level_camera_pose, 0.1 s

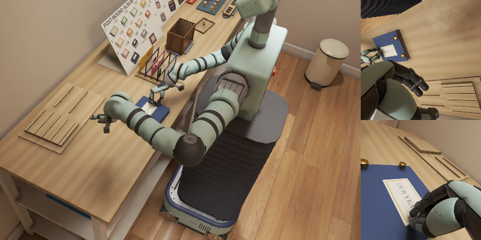R 28 1281 1164, -5 94 -34, -99 -9 -8, 0, tips 13 35 103, 20 47 105, 5 45 105. L -190 1024 833, -83 51 21, -55 -70 -46, 29, tips 13 -19 104, 20 -60 106, 5 -60 105. Base. Camera 1322, 9 76 64, 99 -11 0
R507820541495594466401491492000t500500500i500500500m500500500 L453756458417551521445430454029t500500500i500500500m500500500 B500500500

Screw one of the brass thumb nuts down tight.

Rt500497501i500499500m500501500 L456768463424562522439448440029
